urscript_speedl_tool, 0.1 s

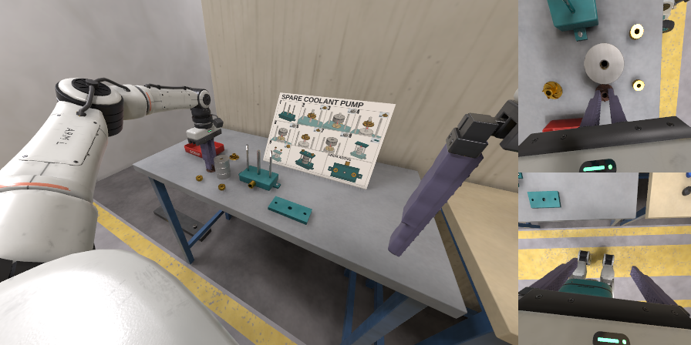R 204 164 66, 0 100 0, 78 0 -63, 128. L -199 383 608, 0 100 0, -49 0 -87, 18. Base. Camera 407, 0 57 82, 100 0 0

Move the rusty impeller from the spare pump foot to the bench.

speedl(in_tool([0.000, 0.000, 0.000, 0.00, 0.00, 0.00]), a=5) # right
rq_move(0) # right
speedl(in_tool([0.000, 0.000, 0.000, 0.00, 0.00, 0.00]), a=5) # left
rq_move(187) # left
set_base([0.000, 0.000, 0.00])
